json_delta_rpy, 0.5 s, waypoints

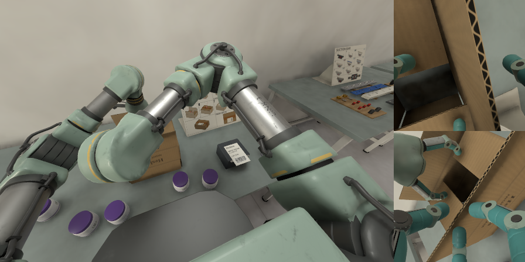R 433 42 272, 76 0 -65, -65 2 -76, 28, tips 0 -22 147, 19 11 147, -19 11 146. L 612 44 194, 25 6 -97, 94 23 26, 113, tips 0 64 147, 56 -32 147, -56 -32 146. Base. Head -20 44. Camera 102 -27 593, 67 -25 -70, -35 -94 0

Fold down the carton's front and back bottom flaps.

{"right": {"position": {"x": 41.8, "y": -2.1, "z": -13.6}, "rotation": {"roll": -0.6, "pitch": -1.0, "yaw": 0.1}, "thumb": {"thumb_x": 0.0, "thumb_y": 0.0, "thumb_z": 0.1}, "index": {"index_x": 0.0, "index_y": -0.1, "index_z": 0.0}, "middle": {"middle_x": -0.6, "middle_y": 0.1, "middle_z": 0.8}}, "left": {"position": {"x": 0.6, "y": 0.5, "z": -2.4}, "rotation": {"roll": 0.1, "pitch": -0.1, "yaw": -0.1}, "thumb": {"thumb_x": 0.0, "thumb_y": 0.2, "thumb_z": 0.0}, "index": {"index_x": 1.8, "index_y": -0.7, "index_z": -0.5}, "middle": {"middle_x": 1.8, "middle_y": -0.4, "middle_z": 0.7}}}
